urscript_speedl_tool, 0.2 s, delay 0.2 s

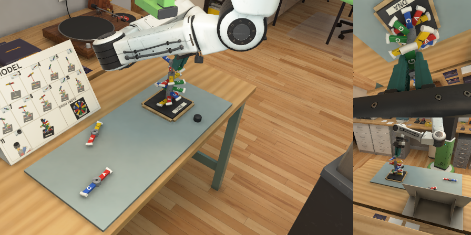R 74 674 1140, -21 94 27, -79 0 -61, 15. Base. Camera 1683, 6 63 77, 99 -10 0

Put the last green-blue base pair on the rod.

speedl(in_tool([0.011, 0.000, 0.035, 0.00, 0.00, 0.00]), a=5)
rq_move(163)
set_base([0.000, 0.000, 0.00])
